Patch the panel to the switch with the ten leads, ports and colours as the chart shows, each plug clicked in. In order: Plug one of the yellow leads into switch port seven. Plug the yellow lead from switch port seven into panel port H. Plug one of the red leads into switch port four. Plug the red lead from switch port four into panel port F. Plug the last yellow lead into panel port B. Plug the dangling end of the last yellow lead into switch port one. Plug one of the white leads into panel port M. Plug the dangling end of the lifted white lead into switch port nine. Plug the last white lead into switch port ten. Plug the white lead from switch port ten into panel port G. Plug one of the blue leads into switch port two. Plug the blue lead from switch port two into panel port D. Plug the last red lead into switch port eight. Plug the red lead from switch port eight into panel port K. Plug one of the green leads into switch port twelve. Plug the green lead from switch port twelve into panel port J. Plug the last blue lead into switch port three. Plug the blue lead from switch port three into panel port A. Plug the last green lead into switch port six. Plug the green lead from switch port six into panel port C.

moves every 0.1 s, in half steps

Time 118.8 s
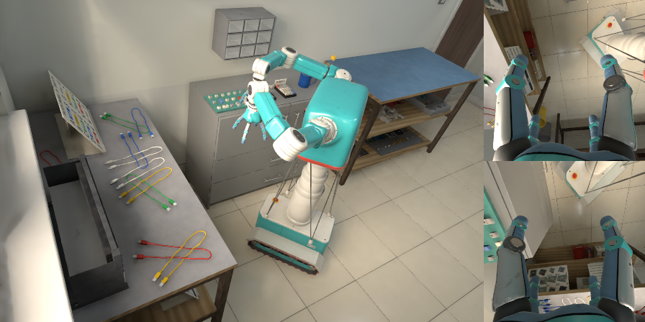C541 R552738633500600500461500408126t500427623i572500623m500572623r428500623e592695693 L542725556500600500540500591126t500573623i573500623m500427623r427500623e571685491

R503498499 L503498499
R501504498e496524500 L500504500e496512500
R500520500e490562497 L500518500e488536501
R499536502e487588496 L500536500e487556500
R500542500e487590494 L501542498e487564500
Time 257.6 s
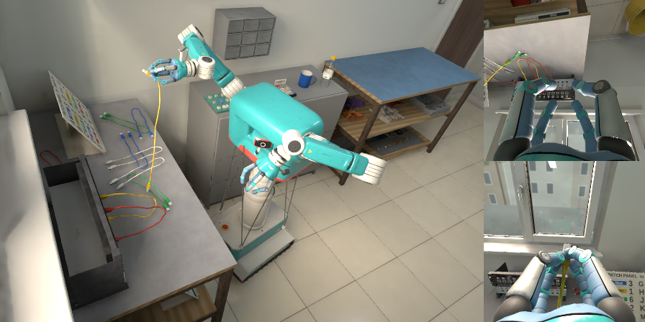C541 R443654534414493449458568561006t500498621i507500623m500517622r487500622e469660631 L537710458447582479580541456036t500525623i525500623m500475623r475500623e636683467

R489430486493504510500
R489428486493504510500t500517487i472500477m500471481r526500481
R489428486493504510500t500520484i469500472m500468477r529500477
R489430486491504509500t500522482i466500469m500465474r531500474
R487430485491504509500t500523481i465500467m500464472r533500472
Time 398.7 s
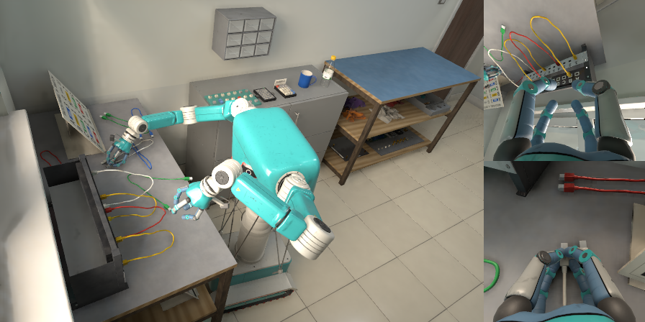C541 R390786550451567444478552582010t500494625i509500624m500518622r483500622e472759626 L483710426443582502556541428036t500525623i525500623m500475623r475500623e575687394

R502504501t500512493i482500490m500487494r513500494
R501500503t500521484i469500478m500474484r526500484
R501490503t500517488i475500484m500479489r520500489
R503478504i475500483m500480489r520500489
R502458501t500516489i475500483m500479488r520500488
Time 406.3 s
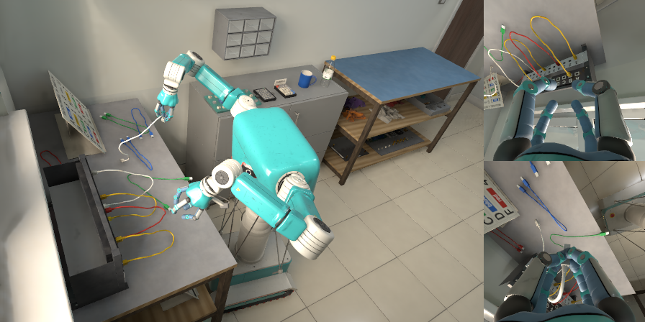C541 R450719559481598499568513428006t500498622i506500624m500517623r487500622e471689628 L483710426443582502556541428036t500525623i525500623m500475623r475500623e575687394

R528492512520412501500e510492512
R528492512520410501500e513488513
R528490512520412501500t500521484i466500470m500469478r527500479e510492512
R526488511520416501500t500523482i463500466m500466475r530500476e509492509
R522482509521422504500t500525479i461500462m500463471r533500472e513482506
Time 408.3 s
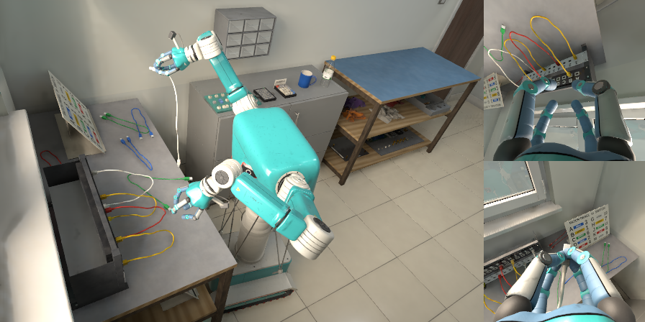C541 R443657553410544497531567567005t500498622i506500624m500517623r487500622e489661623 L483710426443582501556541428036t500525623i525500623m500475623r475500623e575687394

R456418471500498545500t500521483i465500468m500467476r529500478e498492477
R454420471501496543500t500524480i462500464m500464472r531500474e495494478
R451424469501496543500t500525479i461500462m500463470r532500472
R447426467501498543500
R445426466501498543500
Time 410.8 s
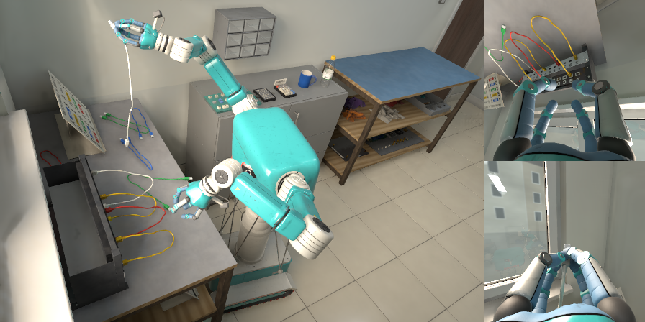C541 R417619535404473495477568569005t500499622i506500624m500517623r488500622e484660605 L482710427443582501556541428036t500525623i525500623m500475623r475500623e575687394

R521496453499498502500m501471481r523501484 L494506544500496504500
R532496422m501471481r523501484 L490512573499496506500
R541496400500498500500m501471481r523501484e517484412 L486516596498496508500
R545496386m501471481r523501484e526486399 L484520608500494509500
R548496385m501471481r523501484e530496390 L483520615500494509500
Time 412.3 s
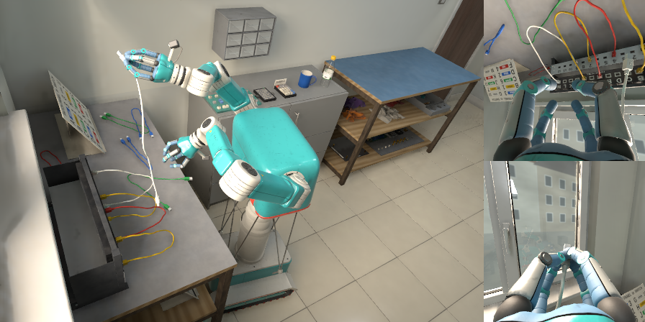C541 R437619484404472492474568569005t500499622i506500624m500517623r488500622e499662554 L463722495430571493556549434036t500525623i525500623m500475623r475500623e524675430

Rm502470480r523502484
Rm502470480r523502484
Rm502470480r523502484
Rm502470480r523502484
Rm502470480r523502484
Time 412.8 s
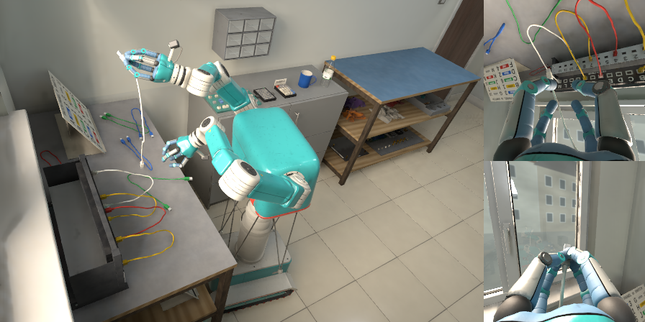C541 R437619483404472491474568569005t500499622i506500624m500517623r488500622e499662554 L463722495429571494556550434036t500525623i525500623m500475623r475500623e524676431

Rm502470480r523502484
Rm502470480r523502484
Rm502470480r523502484
Rm502470480r523502484
Rm502470480r523502484
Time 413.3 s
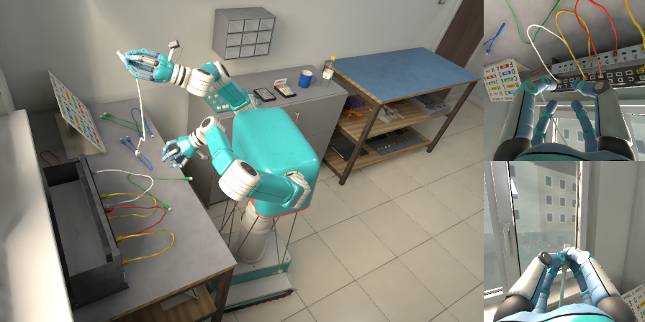C541 R437619483404472491474568569005t500499622i506500624m500517623r488500622e499662554 L463722495429571494556550434036t500525623i525500623m500475623r475500623e524676431

Rm502470480r523502484
Rm502470480r523502484
Rm502470480r523502484
Rm502470480r523502484
Rm502470480r523502485
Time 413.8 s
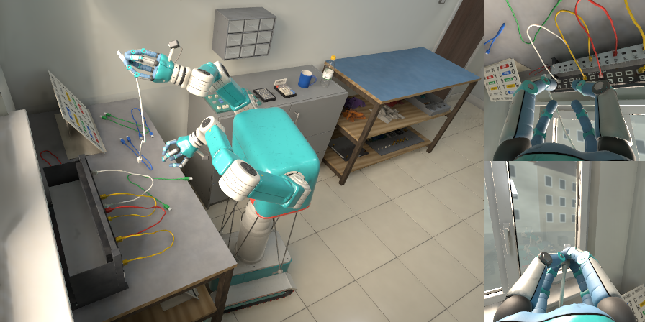C541 R437619483404472491474568569005t500499622i506500624m500517623r488500622e499662554 L463722495429571494556550434036t500525623i525500623m500475623r475500623e524676431

Rm502470480r523502485
Rm502470480r523503484
Rm502470480r523503484
Rm502470480r523503484
Rm503470480r523503484
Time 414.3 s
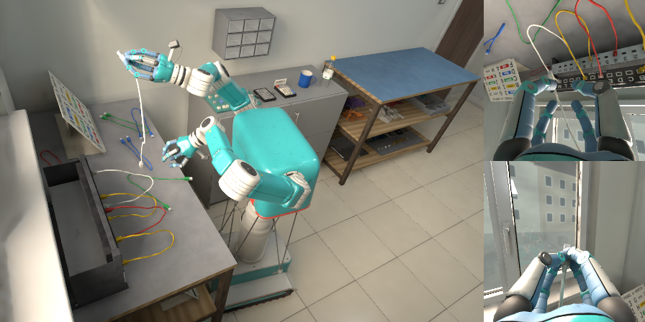C541 R437619483404472491474568569005t500499622i506500624m500517623r488500622e499662554 L463722495429571494556550434036t500525623i525500623m500475623r475500623e524676431

Rm503470480r523503484
Rm503470480r523503484
Rm503470480r523503484
Rm503470480r523503484
Rm503470480r523503484
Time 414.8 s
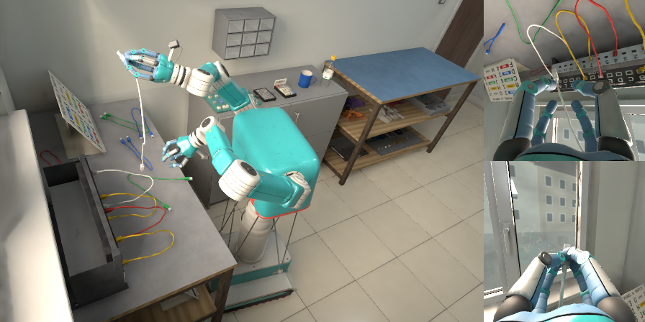C541 R437619483404472491474568569005t500499622i506500624m500517623r488500622e499662554 L463722495429571494556550434036t500525623i525500623m500475623r475500623e524676431

Rm503470480r523503484
Rm503470480r523503484
Rm503470480r522503484
Rm503470480r522503484
Rm503470480r522503485
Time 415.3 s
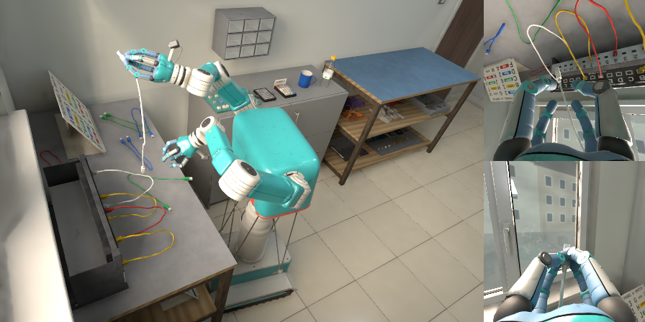C541 R437619483404472491474568569005t500499622i506500624m500517623r488500622e499662554 L463722495429571494556550434036t500525623i525500623m500475623r475500623e524676431

Rm503470480r522503485
Rm503470480r522503485
Rm503470480r522503485
Rm503470480r522503485
Rm503470480r522503485
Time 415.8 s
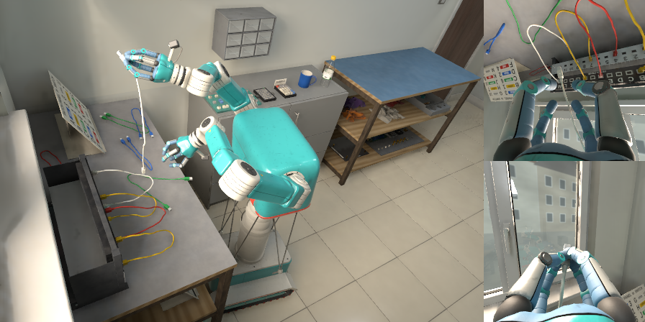C541 R437619483404472491474568569005t500499622i506500624m500517623r488500622e499662554 L463722495429571494556550434036t500525623i525500623m500475623r475500623e524676431

Rm503470480r522503485
Rm503470480r522503485
Rm503470480r522503485
Rm503470480r522503485
Rm503470480r522503485
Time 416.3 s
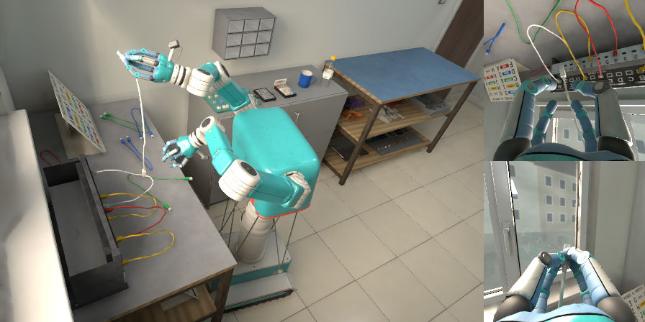C541 R437619483404472491474568569005t500499622i506500624m500517623r488500622e499662554 L463722495429571494556550434036t500525623i525500623m500475623r475500623e524676431

Rm503470480r522504485
Rm503470480r522504485
Rm503470480r522504485
Rm503470480r522504485
Rm503470480r522504485
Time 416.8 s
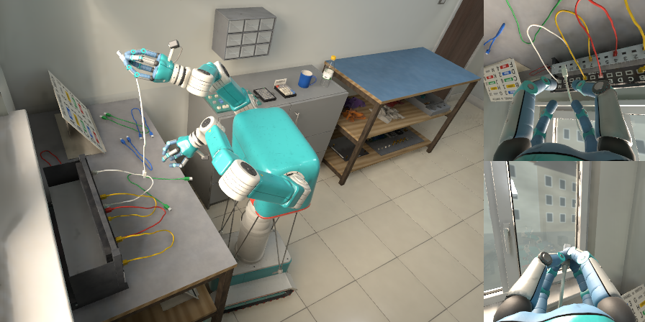C541 R437619483404472491474568569005t500499622i506500624m500517623r488500622e499662554 L463722495429571494556550434036t500525623i525500623m500475623r475500623e524676431

Rm504470480r522504485
Rm504470480r522504485
Rm504470480r522504485
Rm504470480r522504485
Rm504470480r522504485
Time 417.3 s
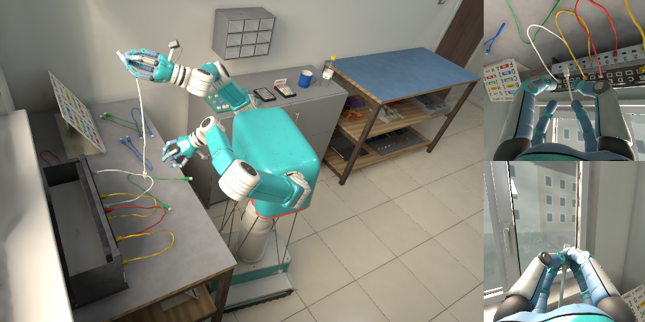C541 R437619483404472491474568569005t500499622i506500624m500517623r488500622e499662554 L463722495429571494556550434036t500525623i525500623m500475623r475500623e524676431

Rm504470480r522504485
Rm504470480r522504485
Rm504470480r522504485
Rm504470480r522504485
Rm504470480r522504485
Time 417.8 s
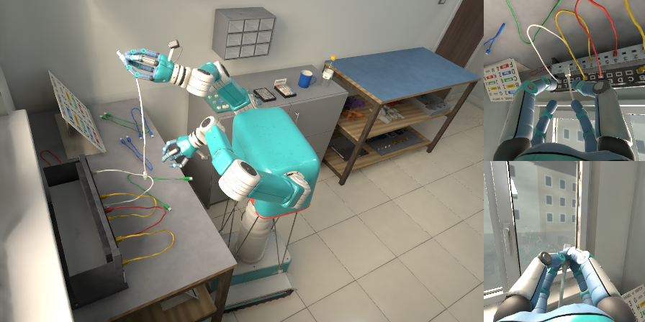C541 R437619483404472491474568569005t500499622i506500624m500517623r488500622e499662554 L463722495429571494556550434036t500525623i525500623m500475623r475500623e524676431

Rm504470480r522504485
Rm504470479r522504485
Rm504470479r522504485
Rm504470479r522504485
Rm504470480r522504485
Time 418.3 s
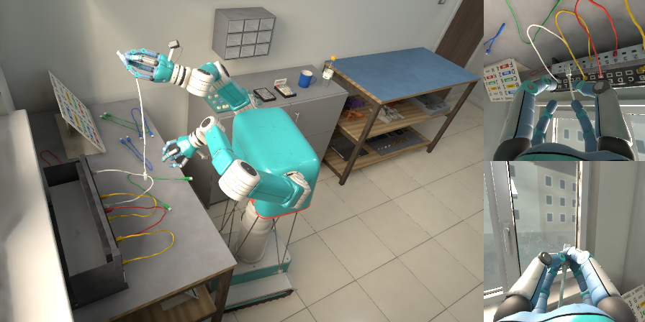C541 R437619483404472491474568569005t500499622i506500624m500517623r488500622e499662554 L463722495429571494556550434036t500525623i525500623m500475623r475500623e524676431

Rm504470479r522504485
Rm504470479r522504485 L499504502503498499500
Rm504470479r522504485 L495516502504494500500
Rm504470479r522504485 L490538502509488500500
Rm504470479r522505485 L486560502513482497500e475526510
Rm504470479r522505485 L483568503514480498500e471532513
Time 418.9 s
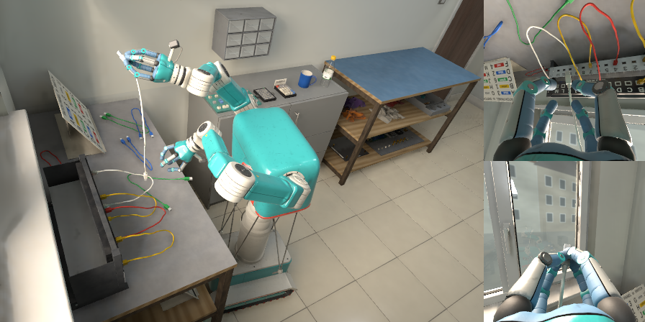C541 R437619483404472491474568569005t500499622i506500624m500517623r488500622e499662554 L460730496431572492562553442036t500525623i525500623m500475623r475500623e520679432

Rm504470479r522505485 L483562503513480500500e472536511
Rm504470479r522505485 L487548503512486499500e479532507
Rm504470479r522505485 L490530502509490500500
Rm504470479r522505485 L497512501
Rm504470479r522505485 L502504501
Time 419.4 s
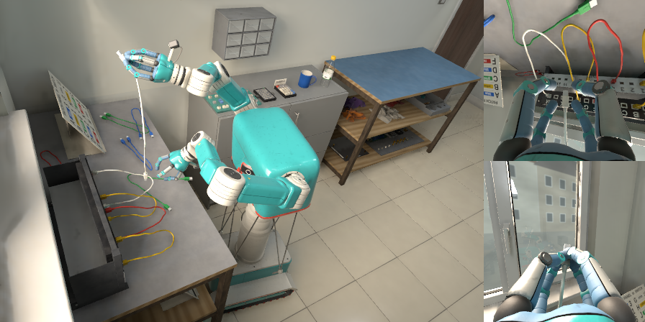C541 R437619483404472491474568569005t500499622i506500624m500517623r488500622e499662554 L457742496432573491568558455036t500525623i525500623m500475623r475500623e515686434

Rm504470479r522505485
Rm505470479r522505485
Rm505470479r522505485 L502496501
Rm505470479r522505485
Rm505470479r522505485
Rm505470479r522505485
Rm505470479r522505485
Rm505470479r522505485 L490496497500496500500
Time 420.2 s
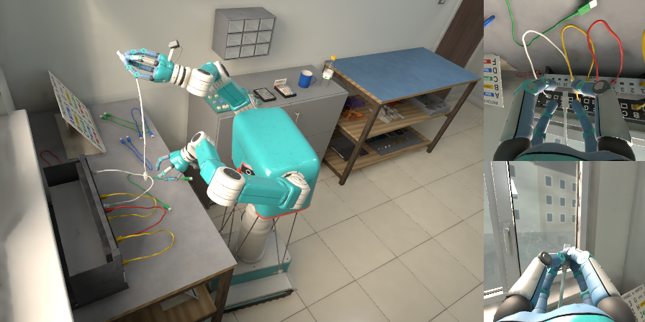C541 R437619483404472491474568569005t500499622i506500624m500517623r488500622e499662554 L457742496432573491568558455036t500525623i525500623m500475623r475500623e515686434

Rm505470479r522505485 L474496494498492499500
Rm505470479r522505485 L464498491498492499500
Rm505470479r522505485 L462496488498494499500
Rm505470479r522505485 L464496487
Rm505470479r522505485 L468496488500498500500t500498500i498500500m500502500r502500500
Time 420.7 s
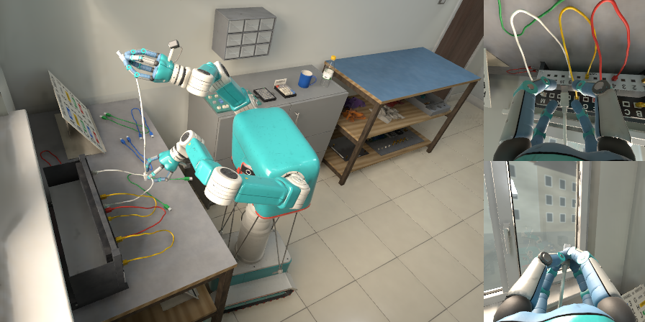C541 R437619483404472491474568569005t500499622i506500624m500517623r488500622e499662554 L447742493434573486571556458036t500525623i525500623m500475623r475500623e513688436

Rm505469479r522505485 L477494493t500495500i495500500m500505500r506500500
Rm505469479r522505486 L488494496t500495500m500505500
Rm505469479r521505486 L498494499t500495500i495500500m500505500r506500500
Rm505469479r521505486 L499494497t500495500i495500500m500505500r506500500
Rm505469479r521505486 L499494497t500495500i495500500m500505500r506500500
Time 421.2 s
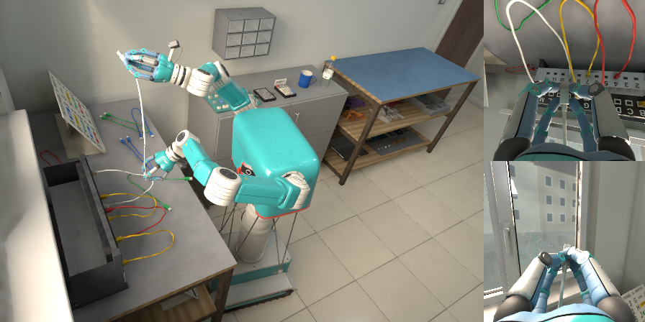C541 R437619483404472491474568569005t500499622i506500624m500517623r488500622e499662554 L444741492434573486571556458022t500517623i518500623m500481624r482500624e513689436

Rm505469479r521505486 Lt500495500i495500500m500506500r506500500
Rm505469479r521505486 L502496501t500495500i495500500m500500499r501500499
Rm505469479r521505486 Lt500495500i495500500m500500499r500500499
Rm505469479r521505486 Lt500495500i494500500
Rm505469479r521505486 Lt500495500i494500500
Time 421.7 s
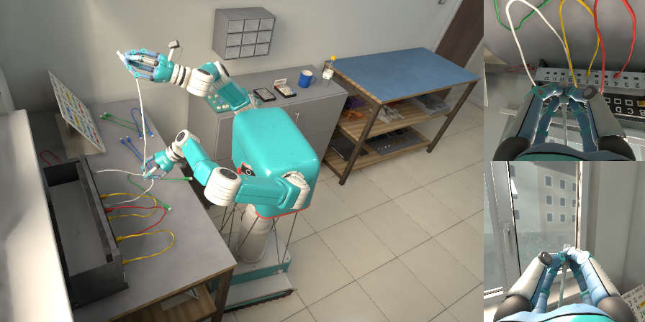C541 R437619483404472491474568569005t500499622i506500624m500517623r488500622e499662554 L444741491434573486571556458016t500510623i511500624m500481624r483500624e513689436

Rm505469479r521505486 Lt500495500i494500500
Rm505469478r521505486 Lt500494499i494500499
Rm505469478r521505486 Lt500495499i494500499
Rm505469478r521505486 Lt500493496i489500494m500512495r512500495
Rm505469478r521505486 Lt500486490i479500485m500522488r522500487
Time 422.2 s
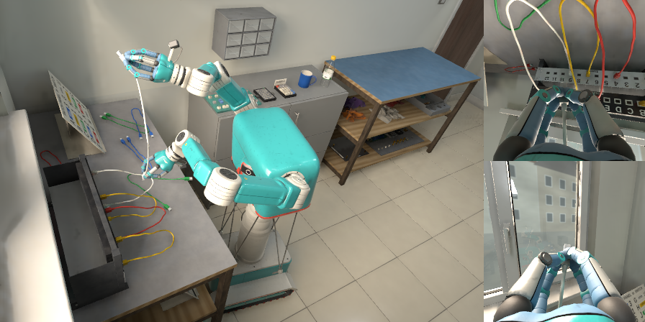C541 R437619483404472491474568569005t500499622i506500624m500517623r487500622e499662554 L444741492434573486571556458010t500506623i507500624m500483623r485500623e513689436

Rm505469478r521505486 Lt500481485i472500476m500529481r529500480
Rm505469478r521505486 Li473500478r527500482
Rm505469478r521505486
Rm505469478r521505486 Li473500478m500528482
Rm505469478r521506486 Lt500483487i473500477m500529481r527500481
R502502501501500498500m505469478r521506486 L503498499497504501500t500482487i472500477
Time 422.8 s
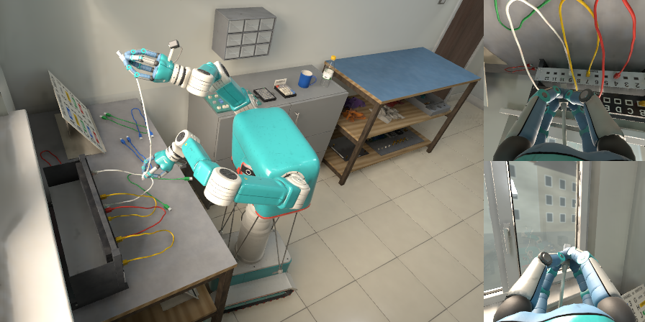C541 R437619483404472491474568569005t500499622i506500624m500517623r487500622e499662554 L444741492433573486571556458007t500504621i506500623m500484622r486500622e513689436

R501518503500498496500m505469478r521506486 L503498495491510500500t500482486i472500476m500529480r528500480
R497544505502496492500m505469478r521506486 L504498488479518498500e506486501
R492576507505494485500m505469478r521506486 L504500482461532498500m500530480e509482500
R489602508508490479500m505469478r521506486 L506502479448544497500e511482496
R489618508509488478500t500519486i467500473m505467476r523505485 L508504470438550494500e513478497
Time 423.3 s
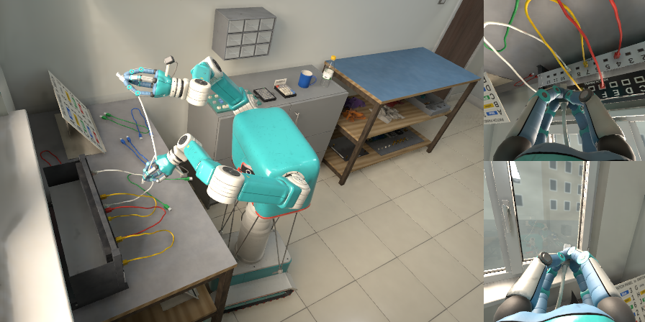C541 R435639484402485484478567571005t500499622i506500624m500517623r487500622e491662562 L445742487431570481555535424007t500504621i506500623m500483622r486500622e515686435

R487624512510488476500t500521483i465500468m505465472r526505481 L507502468434552494500e514474498
R487622512510488476500t500523481i462500464m504462469r529505478 L506502470433552491500e513476500
R488626510510488476500t500524479i461500461m504462467r530505475 L507502468432550488500e514474503
R488626510510488476500t500523481i462500464m504463470r529505478 L508504466430548488500
R488626510510488476500t500518487i468500474m505469478r521506486 L507502468430548488500r529500479
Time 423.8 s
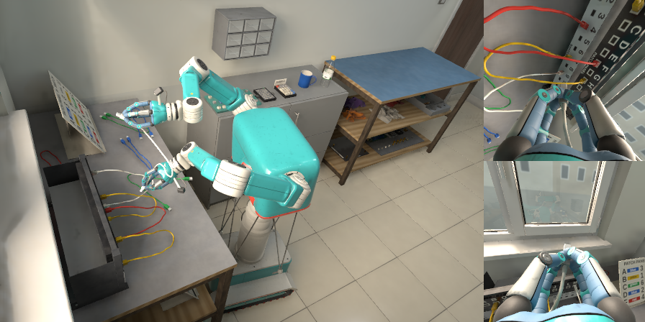C541 R431675487404509473485565575005t500499622i506500624m500517623r488500622e478670573 L446743477426562473512473404007t500504621i506500623m500483622r486500622e519679435

R487624509512488477500t500517487i469500475m505470479r521506486 L508502470431546486500
R487624509511488479500m505469479r520506487 L509502469429544485500e511474514
R488626510509486478500m505469478r521506486 L507504468428542484500e510472521
R488624510510486476500m505469478r521506487 L506504470428540482500
R487626509510486476500m505469478r521506487 L509504469428540480500
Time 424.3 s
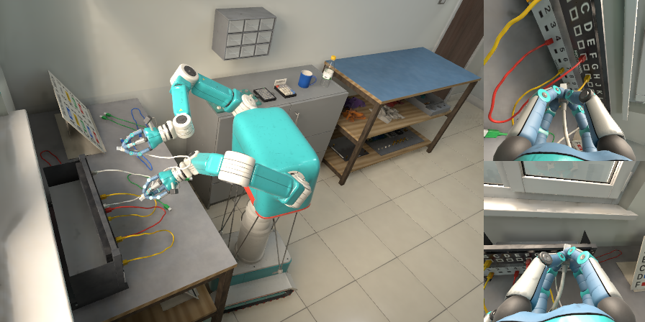C541 R427711489413532463489560579005t500499622i506500624m500517623r487500622e467682580 L448745469422553465471421445007t500504621i506500623m500483623r486500622e522673439

R487624509509486478500m505469478r520506487 L507502468426538479500
R487624509509486478500m505469478r521506486e476550517 L507504468427536477500
R486624511509486478500m505469477r521506486 L507502468427534477500e506478537
R487624509509486478500m505469477r520506486 L507502468428534475500e502488523
R485618508509486478500m505469477r520506486 L507502472429530476500e496502503
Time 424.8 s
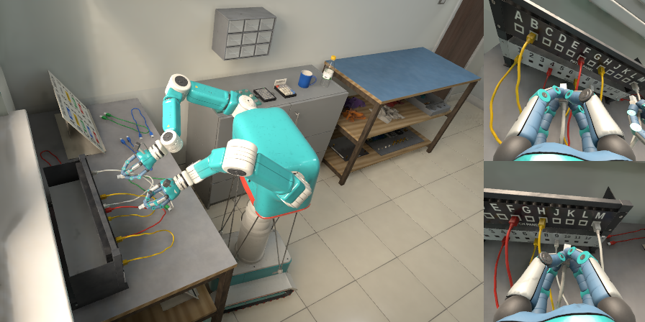C541 R424746492427552456491556583005t500499622i506500624m500517623r487500622e460697585 L449746460420543458446418519007t500504621i506500623m500483623r486500622e523667446

R479604503507488481500m505469478r520506487 L507504472437526478500e492516480
R471584495505490485500m505469478r520506487 L506502479449520481500e493520474
R462552483m505469478r520506487 L504498487466512488500
R459532479502498496500m505469478r520506487 L504498493481506493500
R462526481m505469478r520506487
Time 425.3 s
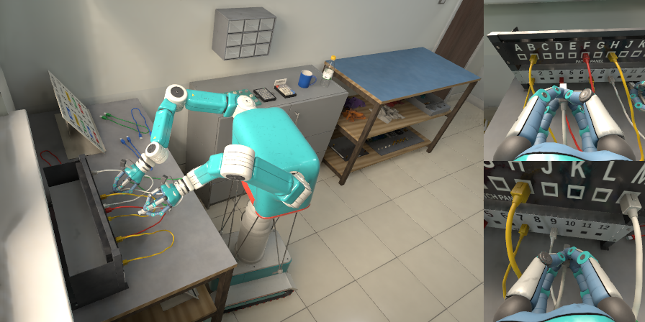C541 R414764488435561454491554584005t500499622i506500624m500517623r487500622e458709582 L450747455420538454441438552007t500504621i506500622m500483623r486500622e522670443

R472528484m505469478r520506487 L503498499498502499500
R481528488m505468478r520506487
R489520495m505468478r520506487
R496508498m505468478r520506487
Rm505468477r520506487 L502496501
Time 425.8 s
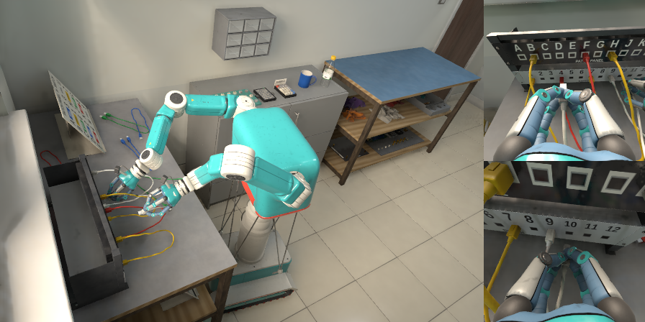C541 R410770486435561454491554584005t500499622i506500624m500517623r487500622e459714578 L450747455419538455441438553007t500504621i506500622m500483623r486500622e522670443

Rm505468477r520506487
Rm505468477r520506487
Rm505468477r520506487
Rm505468477r520506487
Rm505468477r520506487
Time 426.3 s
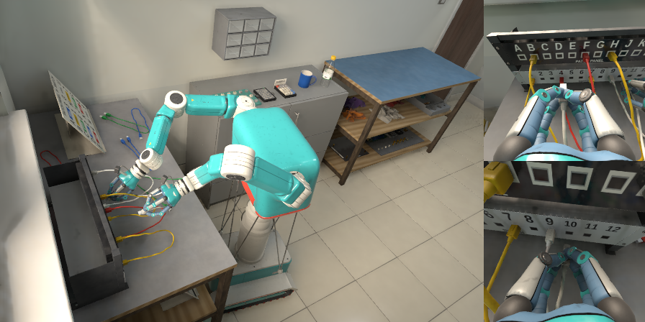C541 R410770486435561454491554584005t500499622i506500624m500517623r487500622e459714578 L450747455419538455441438552007t500504621i506500622m500483623r486500622e522670443

Rm505468477r520506487
Rm505468477r520506487
Rm505468477r520506487
R500496500501500503500m505468477r520506487
R499496497503498508500m505468477r520506487
R496496496503498513500m505468477r520506487
R492498494502498514500m506468477r520506487
R490498493504498515500m506468477r520506487
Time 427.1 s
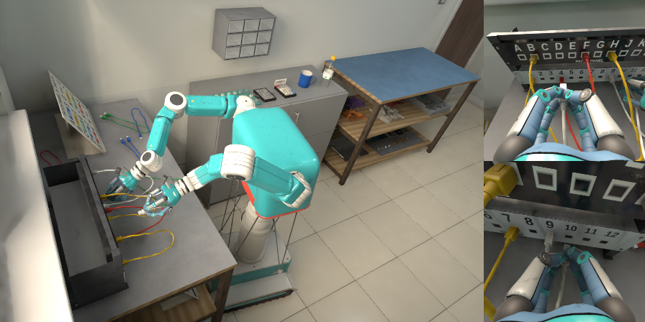C541 R409770485431556454486551585005t500499622i506500624m500517623r487500622e459715577 L450747455419538455441438552007t500504621i506500622m500483623r486500622e522670443

R490496493503498513500m506468477r520506487
R490496493503498508500m506468477r520506487
R491498496502500505500m506468477r520506487
R491496496m506468477r520506487
R491496496m506468477r520506487
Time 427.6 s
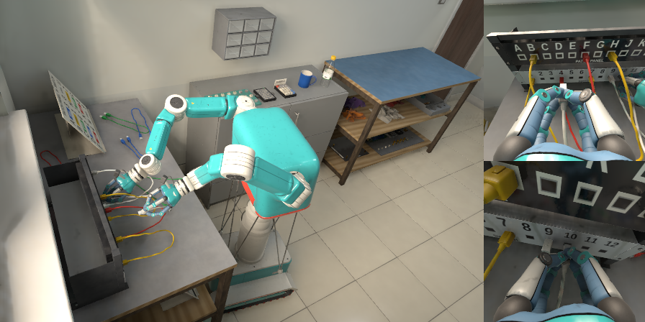C541 R406770483427552455482548586005t500499622i506500624m500517623r487500622e459716574 L450747455419538455441438552007t500504621i506500622m500483623r486500622e522670443

R493496496m506468477r520506487
R496496496m506468477r520506487
R496496496m506468477r520506487
R496496498t500519485i466500471m505465474r523506484
Rt500522482i463500466m505463469r527506480
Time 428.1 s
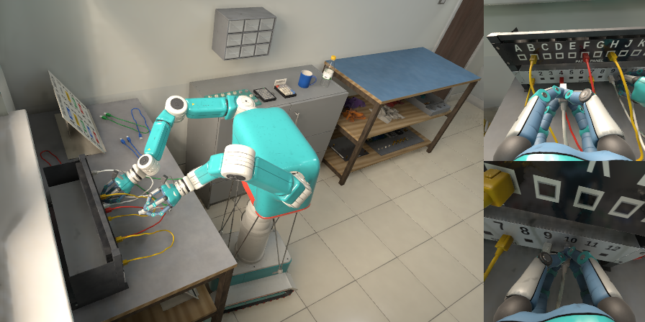C541 R404770482427552455482548586005t500499621i506500624m500517623r487500622e460717572 L450747455419538455441438552007t500504621i506500622m500483623r486500622e522670443

Rt500524480i461500462m504461466r530505477
Rm505462468r530506477
Rm505462468r529506477
R496496498m505462468r529506477
R495498497m505462468r529506477
R490498497m505462468r529506477
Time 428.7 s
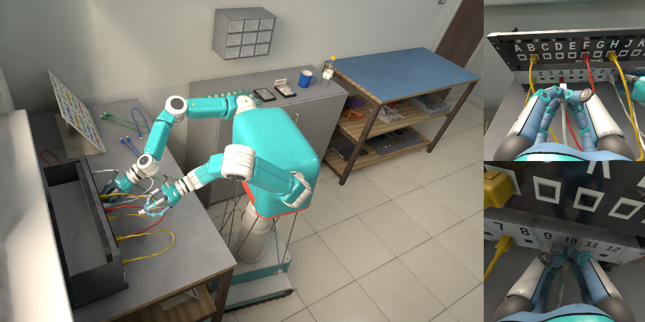C541 R404770482427552455482548586005t500500621i506500624m500517623r488500622e460717572 L450747455419538455441438552007t500504621i506500622m500483623r486500622e522670443

R488498496m505462468r529506478
R488498496m505462468r529506478
R485498495m505462468r529506478
R481500493m505462468r529506478
R479500492m500463471r532500473
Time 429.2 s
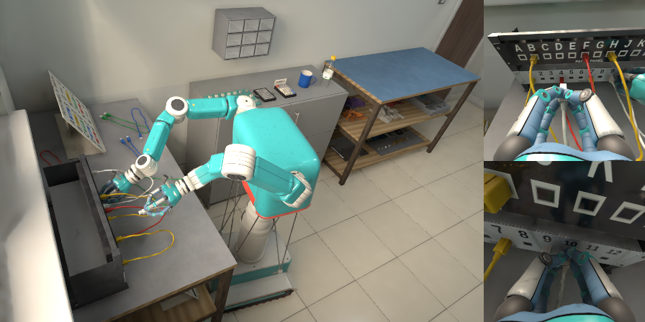C541 R402770481428552455482548586005t500500621i506500624m500518623r488500622e460717571 L450747455419538455441438553007t500504621i506500622m500483623r486500622e522670443

R481500493
R485500495t500523480
R487500496m500462471
R490500497r531500473
R494498499
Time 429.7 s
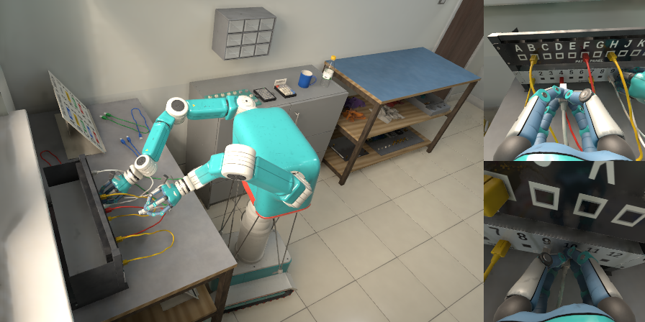C541 R402770481428552455482548586005t500500621i506500624m500518623r489500622e461718570 L450747455419538455441438553007t500504621i506500622m500483623r486500622e522670443

R497498501
hold
R497498501
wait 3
R501496503
R504496502t500518486i468500473m500469480r525500481
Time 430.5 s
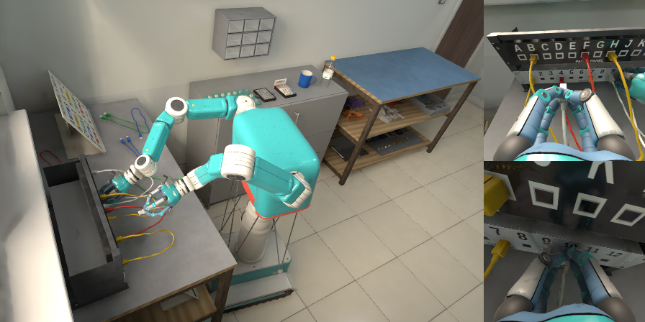C541 R402770481427552455482549585005t500500621i506500624m500518623r489500622e460717571 L450747455419538455441438552007t500504621i506500622m500483623r486500622e522670443

R502496501t500507496i487500493m500488495r510500495
R500496500t500499500i501500500m500501500r499500500
Rt500498500i502500500m500502500r498500500
Rt500497500i502500500m500503500r497500500
R500496500t500496500i503500500m500503500r496500500
